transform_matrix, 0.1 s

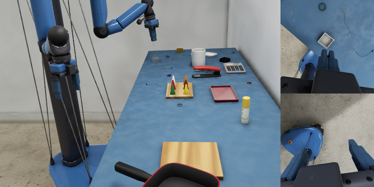R 331 -390 968, 0 0 -100, 0 -100 0, 94. L 287 443 1004, 9 9 -99, 84 -54 3, 4. Base. Camera 1145 -1164 1370, -49 79 -37, 86 50 -7
right matrix: 1.000 -0.001 0.000 0.331 -0.001 -1.000 0.000 -0.390 0.000 0.000 -1.000 0.968; gripper: 0.094
left matrix: 0.529 0.844 0.090 0.287 0.840 -0.536 0.091 0.443 0.125 0.027 -0.992 1.004; gripper: 0.004
base: 0.000 0.000 0.000

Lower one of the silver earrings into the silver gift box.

left matrix: 0.529 0.844 0.089 0.288 0.840 -0.535 0.092 0.443 0.125 0.026 -0.992 1.004; gripper: 0.000
